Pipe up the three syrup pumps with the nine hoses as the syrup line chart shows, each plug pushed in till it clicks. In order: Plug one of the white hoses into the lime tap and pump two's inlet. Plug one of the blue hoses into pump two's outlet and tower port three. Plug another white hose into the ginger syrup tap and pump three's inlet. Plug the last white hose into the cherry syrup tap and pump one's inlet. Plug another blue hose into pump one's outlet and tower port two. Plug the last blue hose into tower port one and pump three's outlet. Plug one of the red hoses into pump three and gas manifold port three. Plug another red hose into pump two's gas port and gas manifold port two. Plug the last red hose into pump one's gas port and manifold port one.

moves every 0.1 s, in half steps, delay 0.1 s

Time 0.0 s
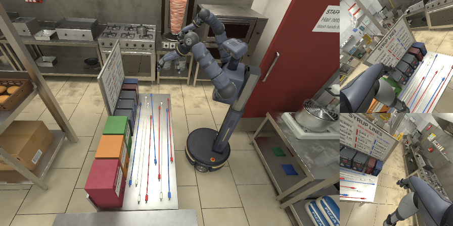C544 R537611560500600500406500535096t515488623i521606624m504606625r487607622l472604602e609596606 L507617460500600500594500465096t515512623i521394624m504394625r487393622l472396602e582618419

hold
Lm500502500
Li498500500m500519499r500511501l500502501
Li496500500m500544485r500542494l502524507
Li495500500m501555462r502563467l506554496
Lm502541456r503551448l507561468
Li498500500m502518469l505539455
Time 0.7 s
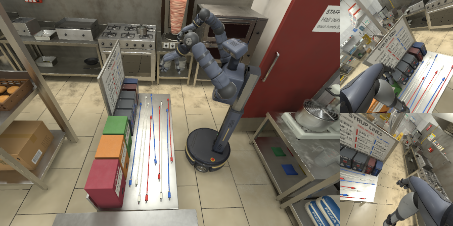C544 R537611560500600500406500535096t515488623i521606624m504606625r487607622l472604602e609596606 L507616460500600500594500465076t515512623i517395624m505447599r488450603l476437606e582618419

Lm501504487l501511465
Lm500501494l500500486
Lm500500496r500499495l500499494
Rm500498500 Lm500500497l501499496
Ri498500500m500481499r500489501l500498501
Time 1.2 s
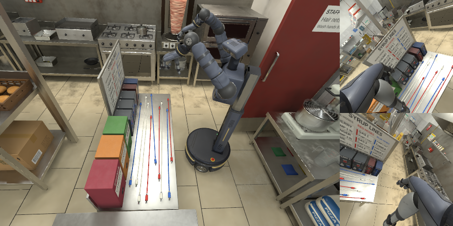C544 R537611560500600500406500535096t515488623i521606624m504606625r487607622l472604602e609596606 L507616460500600500594500465072t515512623i515395624m506457575r490460568l478461561e582618419

Ri496500500m500456485r500458494l502476507
Ri495500500m502445462r502437467l506446496
Rm502459456r503449447l507439468
Ri498500500m502482469r502477457l505461455
Rl501489465
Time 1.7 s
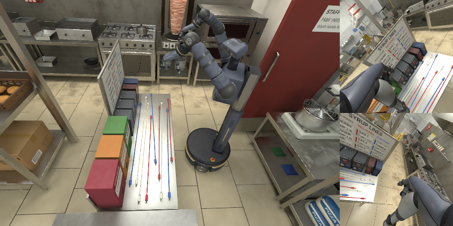C544 R537611560500600500407500535072t515488623i516604624m506545585r490540580l478541587e609596606 L507616460500600500594500465072t515512623i515395624m506456575r490460566l479461560e582618419

Rm500499494r500500496l500500486
Rt500501500i500499500m500500495r500501495l500501494 Lt500499500i500501500
R500498500t500509501i500491501l501501496 L500498500t500491502i500509502
R500496500t500513501i500489501 L500494500t500488501i500512501
R500496500t500515501i500485501r500500499 Lt500485501i500515501
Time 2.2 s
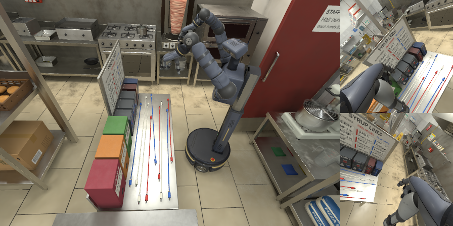C544 R537610560500600500407500535063t515493624i516599625m506543574r490540567l479539560e609596606 L507616460500600500594500465064t515507624i516400625m506456575r490460566l479461560e582618419

Rt500513500i500486500 Lt500489500i500512500
R501498502t500513500i500487500 Lt500489500i500512500
Rt500514500i500488500 Lt500488500i500512500
Rt500513500i500488500 Lt500488500i500512500
Rt500510500i500488500 Lt500490500i500512500
